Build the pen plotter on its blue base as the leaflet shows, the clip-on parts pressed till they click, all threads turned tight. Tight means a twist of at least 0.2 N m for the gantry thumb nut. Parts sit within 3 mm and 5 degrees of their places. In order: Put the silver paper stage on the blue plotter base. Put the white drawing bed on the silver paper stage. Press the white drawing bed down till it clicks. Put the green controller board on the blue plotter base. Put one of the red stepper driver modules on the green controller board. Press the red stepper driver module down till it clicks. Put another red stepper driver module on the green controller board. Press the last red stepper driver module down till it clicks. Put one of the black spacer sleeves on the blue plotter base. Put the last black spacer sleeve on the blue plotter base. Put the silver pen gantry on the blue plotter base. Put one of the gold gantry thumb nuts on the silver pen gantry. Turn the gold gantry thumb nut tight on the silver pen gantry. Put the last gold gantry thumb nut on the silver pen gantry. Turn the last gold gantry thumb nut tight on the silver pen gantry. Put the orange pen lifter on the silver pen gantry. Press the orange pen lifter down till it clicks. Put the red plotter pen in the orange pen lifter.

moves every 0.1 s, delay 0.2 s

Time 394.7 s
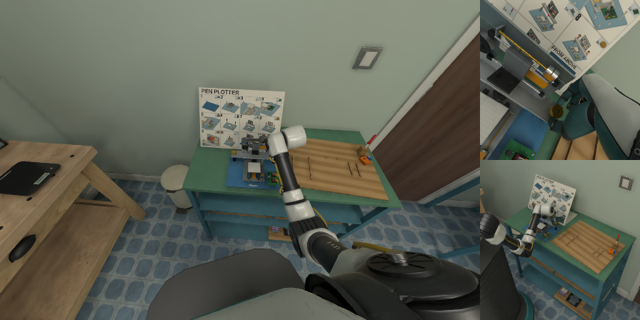C550 R543645382501600500503500600015t516527624i515569625m506546581r490541572l479539564e548626283 E485548

Rt493508500i507492500
Rt502509500i500491499
Rt507511499i494489498
Rt509507499i494492498
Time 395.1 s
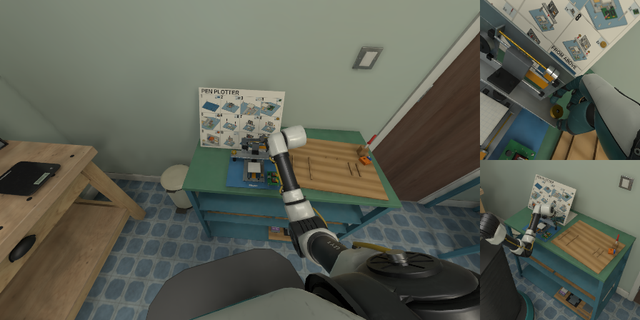C550 R543645382501600500503500600007t499533624i531563625m506545581r490541572l479539564e548626283 E485548

Rt508506499
Rt509505499i496494498
Rt509505499i495495498
Rt511505498i494495497
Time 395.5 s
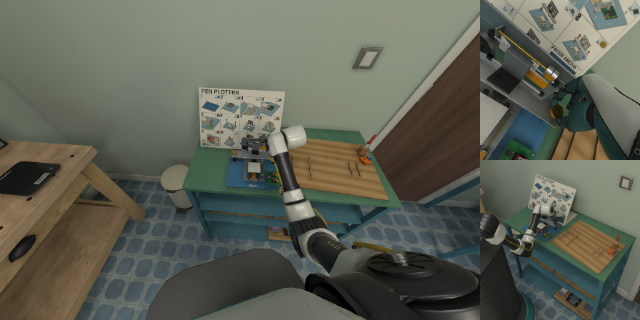C550 R543645382501600500503500600001t502536624i528560625m506545581r490541572l479539564e548626283 E485548

Rt511506498i493495497
Rt512507497i494494497
Rt511509497i494492497
Rt510510497
